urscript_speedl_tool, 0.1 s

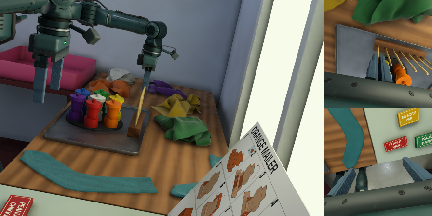R -200 259 908, 0 100 0, -4 0 -100, 110. L 5 369 1566, -2 100 3, -2 3 -100, 4. Base. Camera 1292, 5 27 96, 98 -18 0

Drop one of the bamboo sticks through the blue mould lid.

speedl(in_tool([0.000, 0.000, 0.000, 0.00, 0.00, 0.00]), a=5) # right
rq_move(0) # right
speedl(in_tool([-0.001, -0.003, -0.049, 0.00, 0.00, 0.00]), a=5) # left
rq_move(255) # left
set_base([0.000, 0.000, 0.00])
